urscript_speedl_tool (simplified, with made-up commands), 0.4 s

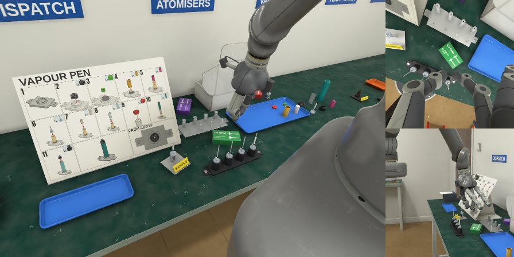R 169 402 614, -5 99 16, 64 -10 76, 10, tips 0 -18 176, 30 122 159, 0 16 179, -30 124 157. Camera 1354, 3 61 79, 100 -6 0

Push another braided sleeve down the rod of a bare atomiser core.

speedl(in_tool([0.173, -0.019, 0.028, -0.12, 0.01, 0.69]), a=5)
rq_move(238)
set_thumb([0.000, 0.000, 0.000])
set_index([0.000, -0.004, 0.002])
set_middle([0.000, 0.000, 0.000])
set_ring([0.000, 0.000, 0.000])
